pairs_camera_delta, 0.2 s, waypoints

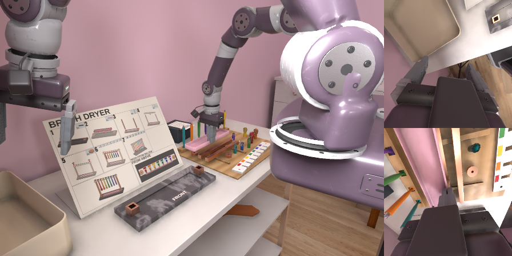R 82 48 1044, 2 93 35, 75 23 -63, 2. L -276 24 425, -24 90 36, 95 16 25, 94. Base. Camera 486, -1 -94 -35

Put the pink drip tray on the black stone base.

R: position x=-26 y=+15 z=-54 rotation rx=-0.5 ry=-0.1 rz=+0.1 grip=-2 | L: position x=+0 y=+0 z=+0 | base forward=+0 left=+0 turn_left=+0.0
